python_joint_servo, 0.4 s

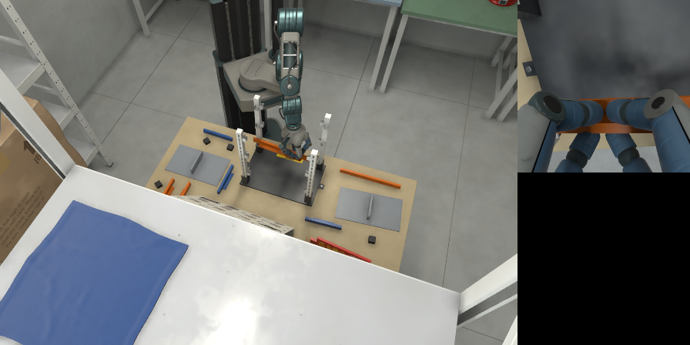R joints -43 67 8 132 -7 32 168, 485 20 119, 16 4 -99, -98 14 -15, 11, tips 0 -14 157, 16 0 157, 0 16 156, -19 0 156. Torso joints 589. Base. Camera 1327 -415 1481, -51 16 -85, 36 93 -4
arm.servo_j([-0.754, 1.168, 0.144, 2.308, -0.123, 0.559, 2.940])
arm.gripper.move(0.011)
arm.move_thumb(0.000, -0.014, 0.157)
arm.move_index(0.016, 0.000, 0.157)
arm.move_middle(0.000, 0.016, 0.156)
arm.move_ring(-0.019, 0.000, 0.156)
torso.move(0.589)
base.move(0.000, 0.000, 0.000)

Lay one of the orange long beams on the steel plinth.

arm.servo_j([-0.761, 1.133, 0.155, 2.269, -0.095, 0.601, 2.943])
arm.gripper.move(0.000)
arm.move_thumb(0.000, -0.004, 0.152)
arm.move_index(-0.006, -0.004, 0.144)
arm.move_middle(-0.002, 0.004, 0.150)
arm.move_ring(0.006, -0.003, 0.142)
